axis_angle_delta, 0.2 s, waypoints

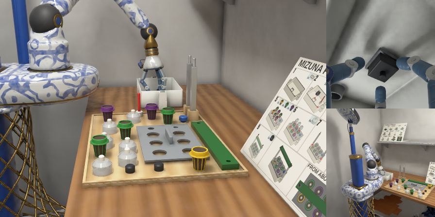R 472 184 42, 11 -17 -98, 99 8 10, 55, tips 0 -35 146, 31 18 146, -31 18 146. Base. Camera 278 -1319 394, 14 95 -28, 99 -15 0

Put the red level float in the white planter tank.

position: 0.0 -0.1 1.4; gripper: 5.5; thumb: 0.0 0.1 0.1; index: 0.0 0.0 0.0; middle: 0.0 0.0 0.0
